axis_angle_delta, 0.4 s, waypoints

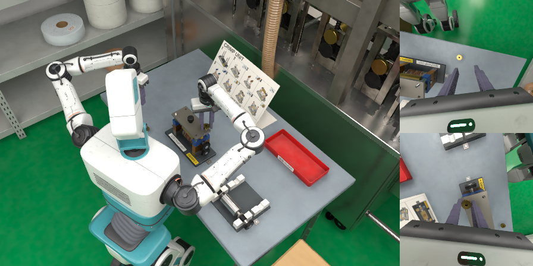R 454 -46 182, 0 0 -100, -72 69 0, 29. L 400 305 192, 0 0 -100, -4 100 0, 49. Base. Camera -440 -624 1422, 53 36 -77, 57 -82 0

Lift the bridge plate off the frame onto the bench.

right position: 0.1 -0.1 1.9; rotation: -0.14 0.36 0.92 0.3; gripper: 0.0
left position: 0.3 -1.9 0.3
base: 0.0 0.0 0.0
